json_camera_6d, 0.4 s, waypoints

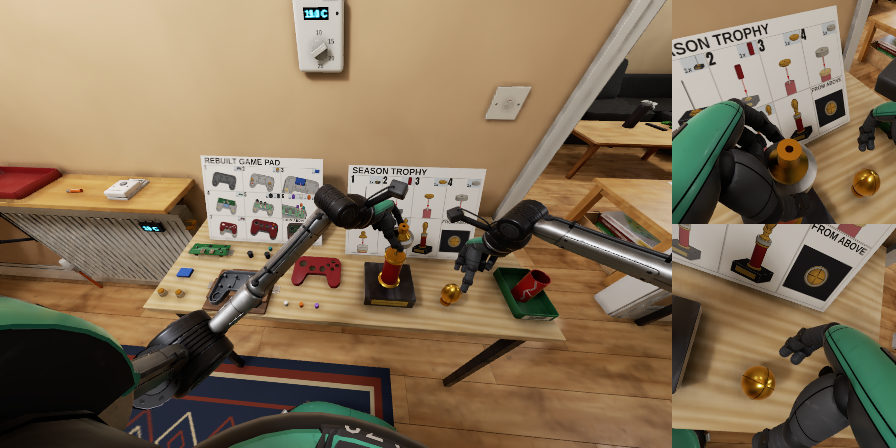R 323 132 570, -17 90 40, 39 -31 87, 82, tips 15 -2 125, 24 95 125, 6 95 125, -10 40 66, -21 39 60. L 153 29 530, 57 69 44, -29 67 -69, 34, tips 15 -13 124, 15 -79 125, 6 -45 63, -10 -43 56, -22 -42 51. Base. Camera 627, -1 -72 -70
{"right": {"position": [0.323, 0.132, 0.570], "rotation": [-0.905, -0.302, 0.299, 0.389, -0.308, 0.868], "gripper": 0.082, "thumb": [0.015, -0.002, 0.125], "index": [0.024, 0.095, 0.125], "middle": [0.006, 0.095, 0.125], "ring": [-0.010, 0.040, 0.066], "little": [-0.021, 0.039, 0.060]}, "left": {"position": [0.153, 0.029, 0.530], "rotation": [0.767, -0.269, -0.583, -0.287, 0.669, -0.686], "gripper": 0.034, "thumb": [0.015, -0.013, 0.124], "index": [0.015, -0.079, 0.125], "middle": [0.006, -0.045, 0.063], "ring": [-0.010, -0.043, 0.056], "little": [-0.022, -0.042, 0.051]}, "base": [0.000, 0.000, 0.000]}

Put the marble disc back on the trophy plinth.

{"right": {"position": [0.323, 0.133, 0.569], "rotation": [-0.905, -0.302, 0.299, 0.389, -0.308, 0.868], "gripper": 0.082, "thumb": [0.015, -0.002, 0.125], "index": [0.024, 0.095, 0.125], "middle": [0.006, 0.096, 0.125], "ring": [-0.010, 0.040, 0.066], "little": [-0.021, 0.039, 0.059]}, "left": {"position": [0.152, 0.037, 0.538], "rotation": [0.767, -0.269, -0.582, -0.287, 0.669, -0.686], "gripper": 0.019, "thumb": [0.016, -0.028, 0.122], "index": [0.016, -0.063, 0.123], "middle": [0.006, -0.045, 0.063], "ring": [-0.011, -0.042, 0.056], "little": [-0.022, -0.042, 0.051]}, "base": [0.000, 0.000, 0.000]}
